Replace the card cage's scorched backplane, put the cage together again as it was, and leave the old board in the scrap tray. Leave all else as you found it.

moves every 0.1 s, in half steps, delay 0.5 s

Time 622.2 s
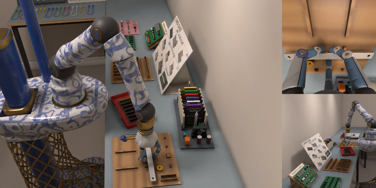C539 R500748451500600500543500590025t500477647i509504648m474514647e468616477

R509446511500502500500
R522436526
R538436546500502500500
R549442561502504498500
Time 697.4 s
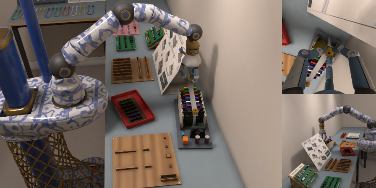C539 R556717545501600501600499495019t500483646i516509646m485509645e480626535

hold
Rt500511495i487491493m510491494
R498500498500504500500t500505498i494496497m505495498
R496502498500502500500t500499500i500500501m500500501
R498502498500482500500i501500500m499500500
R498502498500456502500t500498500i501500500m498500500
R498502498500426502500t500498500i501500499m498500499
R498502500500402500500t500498500
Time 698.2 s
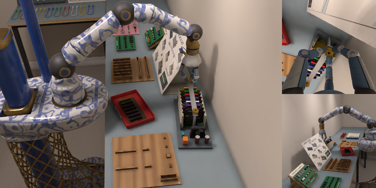C539 R556717545500600501600500494020t500483646i516509646m485510645e480626535

R500500500500392498500
R502498502500390500500
R500498502500390500500
R500498500502390500500
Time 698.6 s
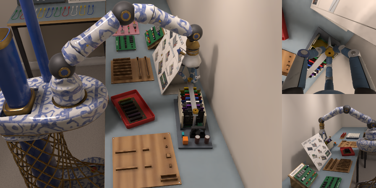C539 R555717545500600500597500523025t500480646i518511646m483510646e481626533

R500498500502390500500t500499500
R500500500500390500500
R500500502500388500500
R500498500500390500500i501500500
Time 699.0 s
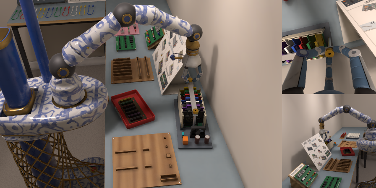C539 R555717545500600500553500585026t500479646i519511646m482511645e482625528

R500498500500390500500t500499500m499501500
R498500500500390500500i501501501m499501501
R498500500502390500500
R500500500502398500500t500502501i499500501m500500501
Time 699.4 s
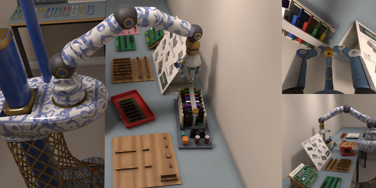C539 R555717545500600500476500597027t500478646i519511646m482511645e483626523

R502500500500432500500t500504500i496498500m503498500
R500500500500472500500t500504500i495497500
R498500500500500500500t500501500i499499500m501499500e497496506
R498500500500520500500t500503499i496498498m503498499e495494510
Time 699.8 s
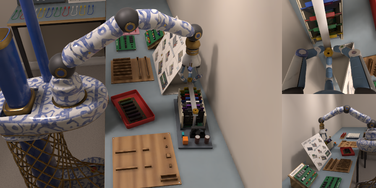C539 R555717545500600500414500551029t500477646i520511647m481512646e485627518

R500500500500558500500t500508497i491495495m509495496
R500500500500592500500t500512495i487492493m513492493
R500498498500612500500t500512494i487493493
R498498498500614500500t500512494i487492492m513492492
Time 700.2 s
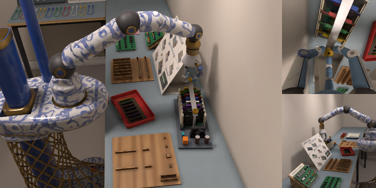C539 R555717545500600500403500524024t500480647i516509647m482510646e485627516

R498498498498616500500
R498498500498616500500
R498498498500614500500m514491492
R498498498500614500500
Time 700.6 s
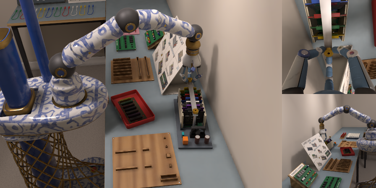C539 R556717545500600500431500572020t500482646i514509646m484510646e484626520

R498498498500616502500
R498498498500616502500
R498498498500616500500
R498498498498616500500
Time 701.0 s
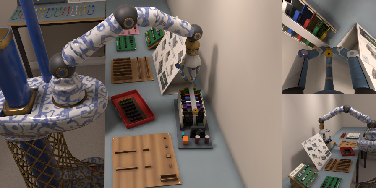C539 R556718545500600500506500600020t500482646i514509645m484510645e483625525

R498498498498616500500
R498498498498606500500t500510495i487490492
R498498498500570500500
Rm512490493
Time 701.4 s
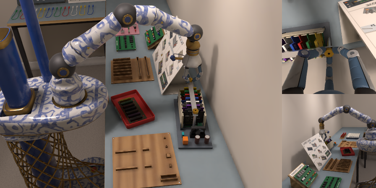C539 R556718545500600501578500563020t500483645i514510645m485511645e482625529

hold
hold
R496498498500502500500t500505498i493495497m506495497
Rt500501500i499500500m501500500
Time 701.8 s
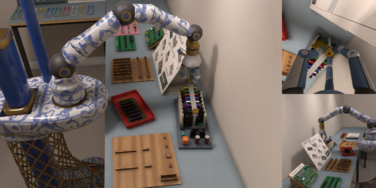C539 R556718545500600500600500497020t500482646i515509645m485510645e481626534

R498498500500482500500t500499500i501500500m499500500
R498500500500454500500t500498500i501500500m498500500
R498500500500424500500i501500499m498500499e503500490
R498500500500402500500
R500498500500392500500t500499500
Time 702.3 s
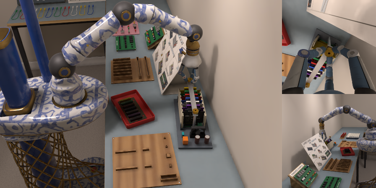C539 R556717545500600501600500493021t500482646i516509646m485511645e480626534

R500498500500390500500
R500500500500388500500
R500500500500388500500m501500500
R500498500500390500500
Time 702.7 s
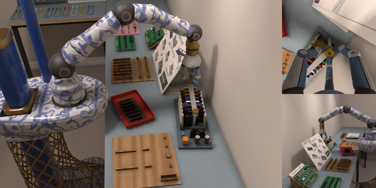C539 R555717545500600500595500532025t500480646i518511646m483511645e481625532

R500498500500390500500
R500500500500390500500
R500500500500390500500
R500498500500390500500
